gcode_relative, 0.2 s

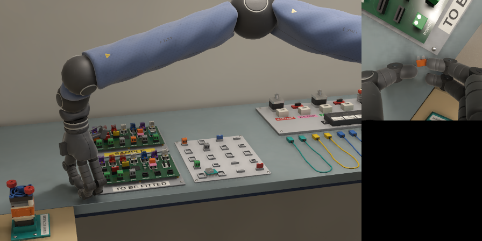R 930 209 6, -1 -4 -100, -94 34 -1, 13, tips 0 -18 157, 15 17 159, -15 17 159. Base. Camera 6 1235 774, 48 -78 -39, -85 -52 -1

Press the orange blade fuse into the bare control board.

G91 G1 X-0.7 Y0.0 Z-0.5 A0.0 B0.0 C0.0 S16.8
